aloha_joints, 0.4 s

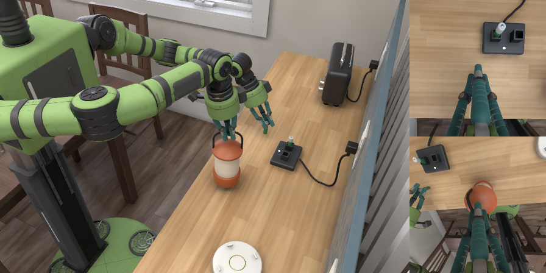R joints 95 -19 -93 51 -88 80 -133, 497 192 196, 12 12 -99, 40 -91 -6, 10. L joints 15 55 -10 94 51 -69 39, 537 436 64, 50 0 -87, 43 -87 25, 16. Torso joints 793. Camera 765 -451 823, -35 65 -67, 89 45 -3
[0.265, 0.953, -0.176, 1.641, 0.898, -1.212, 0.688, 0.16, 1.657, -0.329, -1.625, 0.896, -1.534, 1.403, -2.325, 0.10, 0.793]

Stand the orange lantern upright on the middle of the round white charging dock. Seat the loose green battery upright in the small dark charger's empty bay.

[0.622, 0.781, -0.351, 1.540, 0.781, -1.398, 0.747, 0.01, 1.707, -0.096, -1.585, 1.010, -1.500, 1.455, -2.443, 0.00, 0.793]
